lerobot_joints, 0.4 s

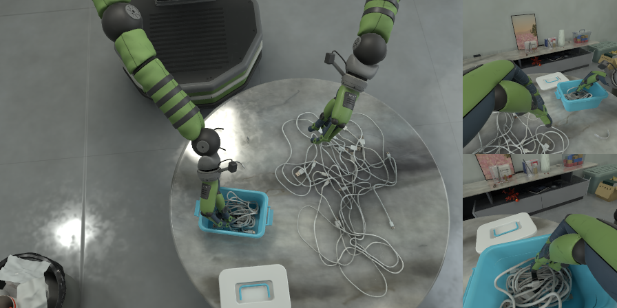R joints -11 98 23 32 73 -33 -51, 905 113 528, 36 46 -81, 79 -61 0, 0, tips 17 40 145, 14 48 145, 7 34 70. L joints 67 68 73 92 111 -25 -169, 730 353 699, 16 -50 -85, -97 9 -23, 8, tips 17 -25 146, 15 -63 144, 6 -34 82. Torso joints 274. Camera 1185 122 1777, -36 1 -93, 9 100 -3
{"right_j1.pos": -10.9, "right_j2.pos": 98.4, "right_j3.pos": 23.5, "right_j4.pos": 32.3, "right_j5.pos": 73.0, "right_j6.pos": -33.4, "right_j7.pos": -51.3, "right_grip.pos": 0, "right_thumb_x.pos": 16.8, "right_thumb_y.pos": 40.4, "right_thumb_z.pos": 145.1, "right_index_x.pos": 14.2, "right_index_y.pos": 48.2, "right_index_z.pos": 145.2, "right_middle_x.pos": 7.0, "right_middle_y.pos": 33.7, "right_middle_z.pos": 70.4, "left_j1.pos": 67.4, "left_j2.pos": 68.4, "left_j3.pos": 73.3, "left_j4.pos": 92.5, "left_j5.pos": 111.5, "left_j6.pos": -25.1, "left_j7.pos": -168.7, "left_grip.pos": 7, "left_thumb_x.pos": 16.7, "left_thumb_y.pos": -25.2, "left_thumb_z.pos": 146.5, "left_index_x.pos": 15.1, "left_index_y.pos": -62.6, "left_index_z.pos": 144.2, "left_middle_x.pos": 5.9, "left_middle_y.pos": -33.6, "left_middle_z.pos": 81.9, "t1.pos": 273.8}

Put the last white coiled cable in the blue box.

{"right_j1.pos": -10.9, "right_j2.pos": 98.4, "right_j3.pos": 23.5, "right_j4.pos": 32.3, "right_j5.pos": 73.0, "right_j6.pos": -33.4, "right_j7.pos": -51.3, "right_grip.pos": 9, "right_thumb_x.pos": 15.0, "right_thumb_y.pos": 18.0, "right_thumb_z.pos": 146.3, "right_index_x.pos": 14.8, "right_index_y.pos": 63.2, "right_index_z.pos": 143.8, "right_middle_x.pos": 6.8, "right_middle_y.pos": 33.6, "right_middle_z.pos": 79.4, "left_j1.pos": 67.4, "left_j2.pos": 68.4, "left_j3.pos": 73.3, "left_j4.pos": 92.5, "left_j5.pos": 111.5, "left_j6.pos": -25.1, "left_j7.pos": -168.7, "left_grip.pos": 7, "left_thumb_x.pos": 15.2, "left_thumb_y.pos": -19.0, "left_thumb_z.pos": 144.6, "left_index_x.pos": 15.0, "left_index_y.pos": -62.2, "left_index_z.pos": 144.1, "left_middle_x.pos": 6.0, "left_middle_y.pos": -34.1, "left_middle_z.pos": 82.8, "t1.pos": 273.8}
